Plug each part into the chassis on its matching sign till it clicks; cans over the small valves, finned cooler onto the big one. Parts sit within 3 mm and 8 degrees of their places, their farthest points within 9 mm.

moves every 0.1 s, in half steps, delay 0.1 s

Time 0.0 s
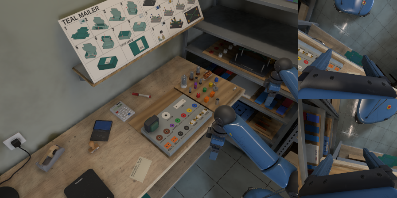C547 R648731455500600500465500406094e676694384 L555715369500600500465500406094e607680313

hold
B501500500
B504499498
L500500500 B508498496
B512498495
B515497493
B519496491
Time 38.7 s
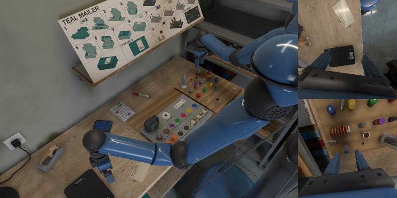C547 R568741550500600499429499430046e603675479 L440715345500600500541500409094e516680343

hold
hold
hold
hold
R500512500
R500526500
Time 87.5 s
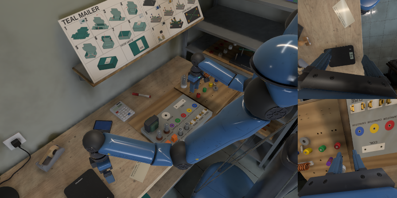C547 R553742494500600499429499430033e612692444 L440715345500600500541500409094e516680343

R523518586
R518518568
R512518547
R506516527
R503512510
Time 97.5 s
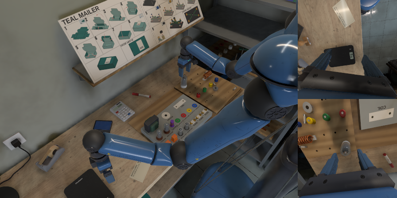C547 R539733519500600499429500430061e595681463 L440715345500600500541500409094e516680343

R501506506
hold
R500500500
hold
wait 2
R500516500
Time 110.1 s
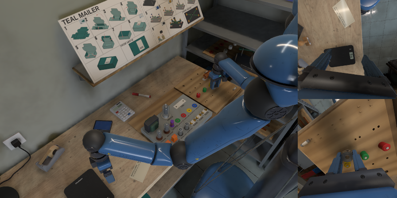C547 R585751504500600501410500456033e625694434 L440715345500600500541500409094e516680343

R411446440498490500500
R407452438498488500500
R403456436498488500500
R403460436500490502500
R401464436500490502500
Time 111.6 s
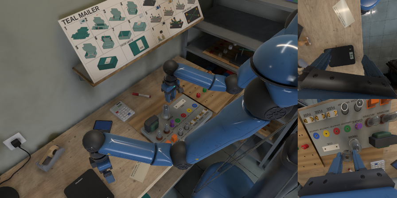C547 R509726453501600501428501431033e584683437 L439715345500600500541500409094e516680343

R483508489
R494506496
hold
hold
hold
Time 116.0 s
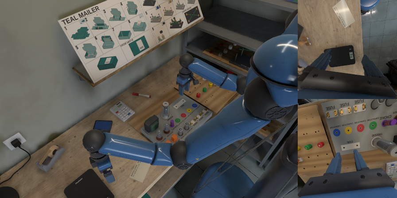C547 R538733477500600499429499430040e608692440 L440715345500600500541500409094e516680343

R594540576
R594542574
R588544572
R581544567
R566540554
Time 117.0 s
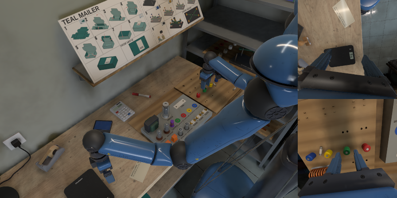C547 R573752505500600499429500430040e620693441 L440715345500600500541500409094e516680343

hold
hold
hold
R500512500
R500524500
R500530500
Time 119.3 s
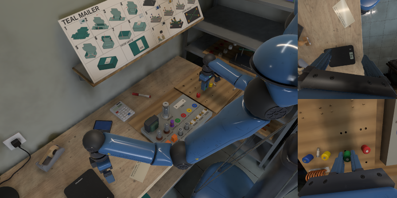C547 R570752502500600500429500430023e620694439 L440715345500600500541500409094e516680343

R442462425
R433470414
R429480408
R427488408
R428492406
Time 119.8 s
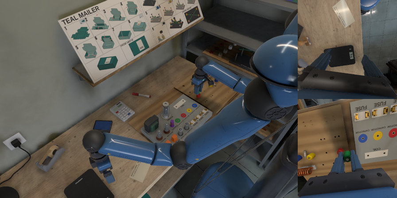C547 R553743479501600500429501430023e618694435 L440715345500600500541500409094e516680343

R428496406
R426502405
R425506407
R431510414
R438514421
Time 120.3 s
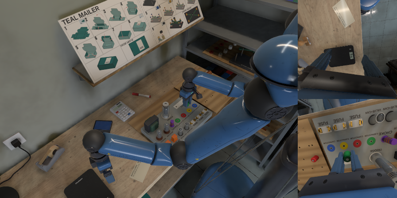C547 R533743454501600500429501429023e608692433 L440715345500600500541500409094e516680343

R449516436
R462518451
R476518470
R489516487
R496508496
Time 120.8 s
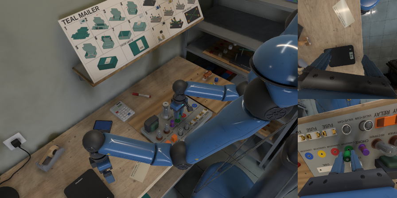C547 R522748440501600500429500430023e601690431 L439715345500600500541500409094e516680343

hold
hold
hold
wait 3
R500508500
R500514500
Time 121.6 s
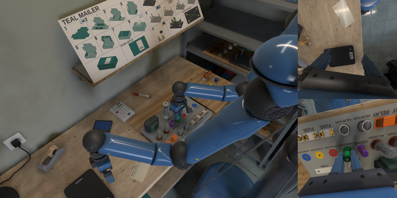C547 R522749440500600500429500430023e601690431 L440715345500600500541500409094e516680343

R500516500
R500514500
R500514500
R500512500
R502514500
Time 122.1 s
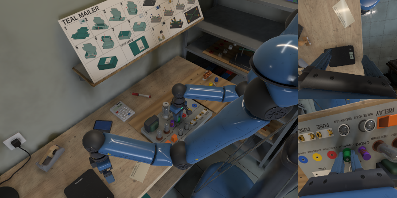C547 R522753440500600499429500430023e601690431 L440715345500600500541500409094e516680343

R500518500
R500522500
R500524500
R500520500
hold
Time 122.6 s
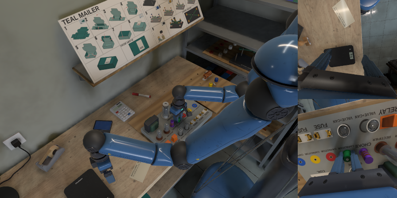C547 R522756440500600500429500430023e601690431 L440715345500600500541500409094e516680343

hold
hold
R500510500500500500510
R500502500500500500512
R500500500
hold
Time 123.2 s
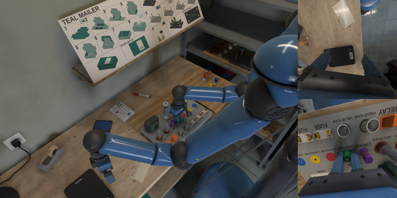C547 R522756440500600500429500430032e601691431 L440715345500600500541500409094e516680343

hold
R502496500
R502486500
R500472500
R500458502
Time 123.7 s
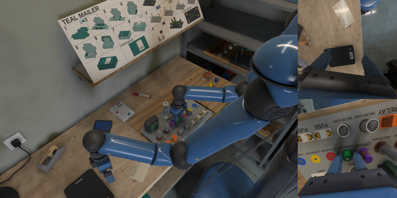C547 R522754440500600500429500430035e601690431 L440715345500600500541500409094e516680343

R503448506
R520456526
R538472549500500500505
R554486573
R565494590
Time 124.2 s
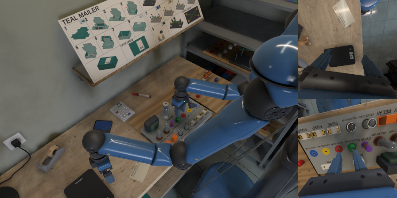C547 R528743448500600500429500430035e607692433 L439715345500600500541500409094e516680343

R570502596
R570508596
R570512596
R568516594
R565520590
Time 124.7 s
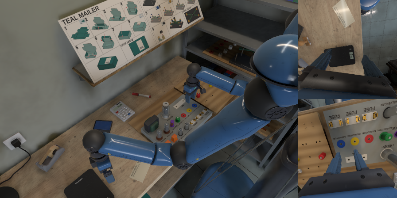C547 R547745474500600499429499430040e617694435 L440715345500600500541500409094e516680343

R557522581
R547524566
R536524551
R522522530
R509518515
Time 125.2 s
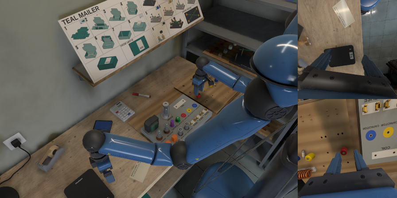C547 R560751492500600499429499430040e619694438 L440715345500600500541500409094e516680343

hold
hold
R500500500
hold
hold
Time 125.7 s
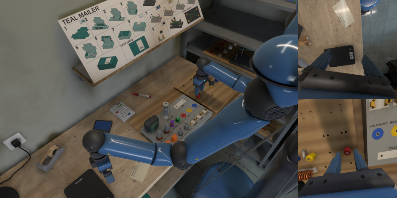C547 R561753493500600500429500430040e618694438 L440715345500600500541500409094e516680343

hold
R500510498
R502524498
R502532500
R500532500500500500493
R500526500
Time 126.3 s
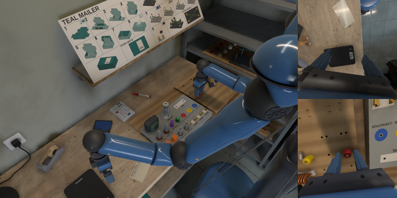C547 R561758493500600500429500430040e618694438 L440715345500600500541500409094e516680343

R500518500
hold
hold
R500500500500500500467
hold
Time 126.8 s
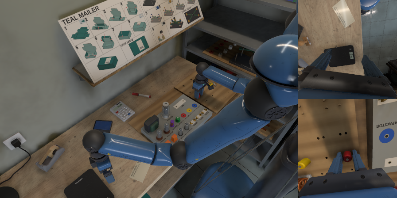C547 R561761493500600500429500430026e618693438 L440715345500600500541500409094e516680343

hold
hold
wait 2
R502486500
R498470496
R488456481
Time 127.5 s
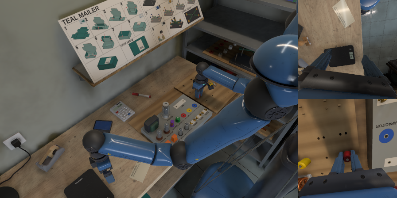C547 R561759493500600500429500430023e618694438 L440715345500600500541500409094e516680343

R475446462
R457448436
R443456413
R436468402
R434480398
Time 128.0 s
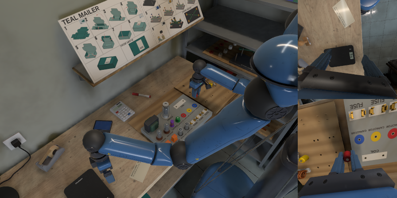C547 R550746477500600500429501430023e617694435 L440715345500600500541500409094e516680343

R434490400
R439500409
R450508426
R461514443
R477518464
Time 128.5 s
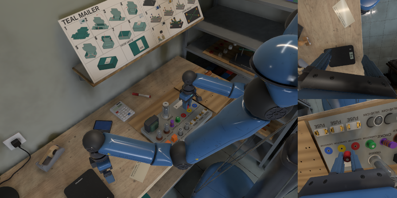C547 R534746453501600500429501430023e610693433 L440715345500600500541500409094e516680343

R489518483
R497510494
hold
hold
hold
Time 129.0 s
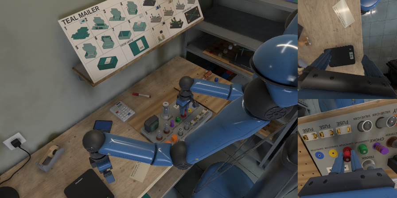C547 R532749449500600500429500430023e610693432 L440715345500600500541500409094e516680343

hold
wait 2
R500506502
R500514502
R500516500
R500514500
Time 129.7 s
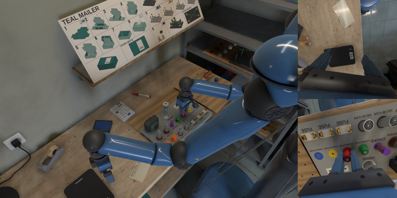C547 R532751449500600500429500430023e610693433 L440715345500600500541500409094e516680343

R500512500
R500514500
R500516500
R500518500
R500520500
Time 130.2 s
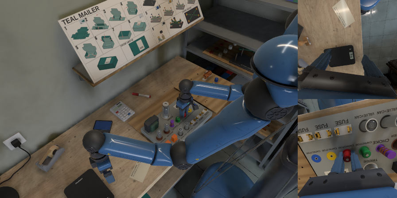C547 R532755449500600500429500430023e609692433 L440715345500600500541500409094e516680343

R500524502
hold
hold
hold
R500508500500500500510
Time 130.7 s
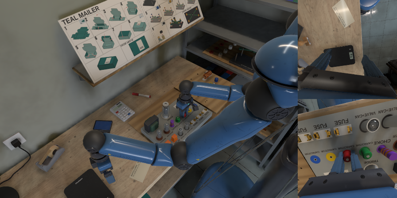C547 R532756449500600500429500430023e609692433 L440715345500600500541500409094e516680343

R500502500500500500512
R500500500
hold
hold
R502496500
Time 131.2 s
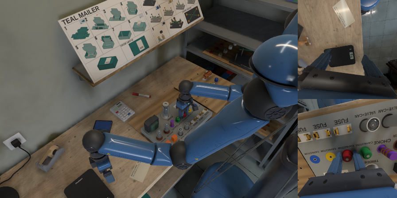C547 R532756449500600500429500430035e610693433 L439715345500600500541500409094e516680343

R502484500
R500470500
R502454502
R507448511
R525460534
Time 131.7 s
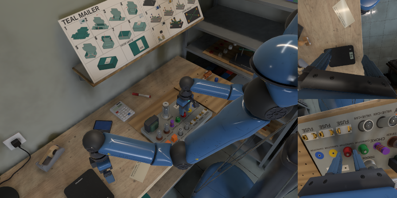C547 R532746450500600500429500430035e610693433 L439715345500600500541500409094e516680343

R547474558500500500505
R566486580
R574494595
R578502599
R578504599
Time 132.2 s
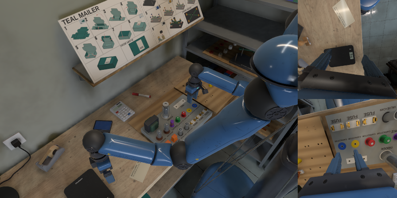C547 R550743472499600499429499430040e619694434 L440715345500600500541500409094e516680343

R578506599
R578510599
R578514599
R576514599
R574516597
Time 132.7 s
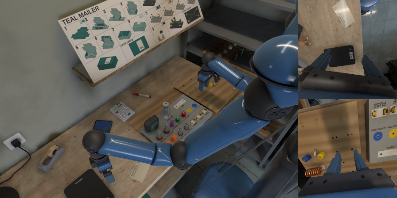C547 R571745499499600499429499430040e621694437 L440715345500600500541500409094e516680343

R569520588
R556522573
R542522556
R525520534
R513516515
